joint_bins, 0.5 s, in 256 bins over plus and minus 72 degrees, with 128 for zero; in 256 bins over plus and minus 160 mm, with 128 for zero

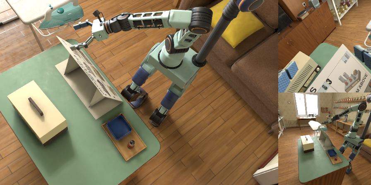R joints 128 -22 72 134 -56 -24 -100, 421 -384 336, 63 -62 -46, -76 -62 -20, 138. Torso joints 301. Camera 986 271 1511, -43 -17 -89, -63 76 16

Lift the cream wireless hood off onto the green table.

149 152 135 122 94 97 143 255 128
